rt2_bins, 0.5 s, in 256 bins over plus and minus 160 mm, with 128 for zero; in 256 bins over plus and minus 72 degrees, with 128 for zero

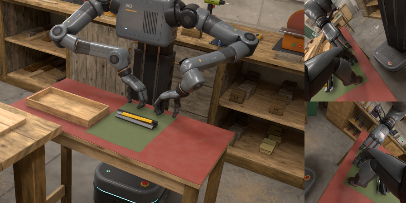R 344 102 18, 0 0 -100, 10 99 0, 46, tips 17 15 124, 26 78 125, 6 78 125, -15 78 121. L 361 264 19, 0 0 -100, 11 99 0, 46, tips 17 -15 124, 26 -78 125, 6 -78 124, -15 -79 121. Base. Camera 1792 703 803, -84 -30 -44, -38 92 10

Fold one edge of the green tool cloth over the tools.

0 128 129 125 128 128 128 133 128 128 128 128 128 127 128 128 128 128 128 128 128 128 123 128 128 128 133 128 128 128 128 128 128 128 128 128 128 128 128 128 128 128
